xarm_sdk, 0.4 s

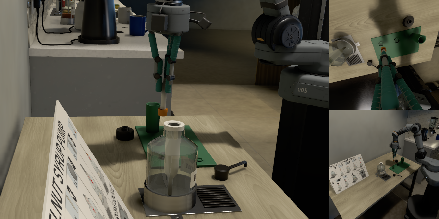R 436 -296 194, -1 0 -100, -32 -95 0, 12. Base. Camera 1375 236 467, -83 -47 -29, -50 86 5
arm.set_servo_cartesian([436.0, -295.6, 194.2, 179.8, 0.3, -18.7])
arm.set_gripper_position(78)
base.move(0.0, 0.0, 0.0)

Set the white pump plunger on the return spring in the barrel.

arm.set_servo_cartesian([509.0, -242.0, 229.2, 180.0, 0.2, -18.7])
arm.set_gripper_position(54)
base.move(0.0, 0.1, 0.0)
